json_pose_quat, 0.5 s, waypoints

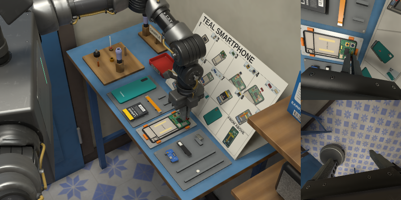R 372 -515 1058, 0 0 -100, 0 -100 0, 110. L 547 144 860, 0 0 -100, 94 35 0, 6. Base. Camera 260 -795 1939, 12 69 -72, 98 -19 -1
{"right": {"position": [0.372, -0.515, 1.058], "rotation": [0.000, -1.000, 0.000, 0.000], "gripper": 0.110}, "left": {"position": [0.547, 0.144, 0.860], "rotation": [0.001, 0.569, 0.822, 0.001], "gripper": 0.006}, "base": [0.000, 0.000, 0.000]}

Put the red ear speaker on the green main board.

{"right": {"position": [0.373, -0.515, 1.059], "rotation": [0.000, -1.000, 0.000, -0.001]}, "left": {"position": [0.545, 0.157, 0.854], "rotation": [-0.001, 0.566, 0.824, 0.001], "gripper": 0.000}, "base": [0.000, 0.000, -0.001]}
